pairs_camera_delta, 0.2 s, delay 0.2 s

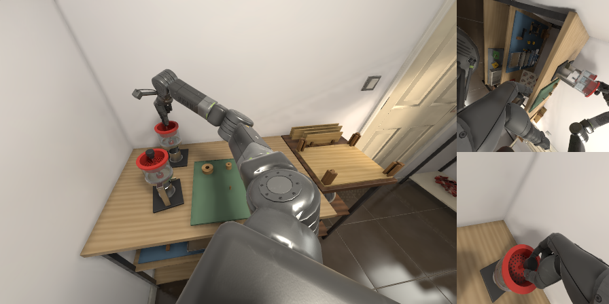R -305 -150 730, -1 76 65, -63 -51 59, 12, tips 15 26 124, 15 64 125, 7 43 68, -10 40 60, -21 39 54. L -259 407 341, 45 -83 33, 8 -33 -94, 96, tips 15 12 123, 21 -106 124, 4 -106 125, -13 -107 122, -28 -104 102. Base. Head -63 41. Camera 1482, 0 -76 -65

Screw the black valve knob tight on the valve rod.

R: position x=+0 y=+6 z=+5 rotation rx=-0.3 ry=+36.0 rz=+29.7 grip=-12 thumb thumb_x=+3 thumb_y=+28 thumb_z=-10 index index_x=+5 index_y=-26 index_z=-11 middle middle_x=+0 middle_y=+0 middle_z=-3 ring ring_x=+0 ring_y=+1 ring_z=-3 little little_x=+0 little_y=+1 little_z=-3 | L: position x=+0 y=+0 z=+0 rotation rx=+0.0 ry=+0.0 rz=+0.0 | base forward=+0 left=+0 turn_left=+0.0
